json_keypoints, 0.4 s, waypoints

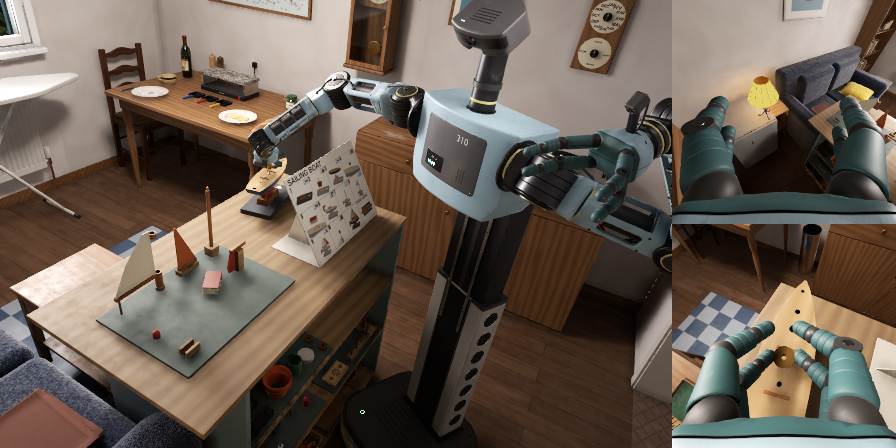R 283 -717 171, -40 -65 -65, -85 53 0, 18, tips 19 -17 131, 19 17 131, -19 18 131, -19 -18 131. L 306 407 646, 94 -10 -33, -9 -100 2, 112, tips 19 66 131, 19 -66 131, -19 -66 131, -19 66 131. Base. Camera 900 751 924, -45 -71 -54, -87 49 8
{"right": {"points": [331.3, -639.6, 248.6, 298.7, -727.2, 171.0, 266.7, -707.3, 171.1], "thumb": [18.5, -17.0, 131.4], "index": [18.6, 16.9, 131.0], "middle": [-18.6, 17.7, 131.2], "ring": [-18.6, -17.8, 131.3]}, "left": {"points": [193.5, 418.5, 685.2, 300.2, 341.4, 647.6, 312.5, 472.5, 644.5], "thumb": [18.6, 66.1, 131.0], "index": [18.6, -66.1, 131.0], "middle": [-18.6, -66.1, 131.0], "ring": [-18.6, 66.1, 131.0]}, "base": [0.0, 0.0, 0.000]}

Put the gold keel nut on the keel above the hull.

{"right": {"points": [331.5, -637.6, 249.0, 298.8, -725.1, 171.4, 267.0, -705.3, 171.5], "thumb": [18.5, -16.9, 131.6], "index": [18.6, 17.3, 131.1], "middle": [-18.6, 5.7, 127.2], "ring": [-18.6, -5.8, 127.3]}, "left": {"points": [193.4, 418.9, 685.1, 300.1, 341.8, 647.7, 312.4, 472.9, 644.4]}}
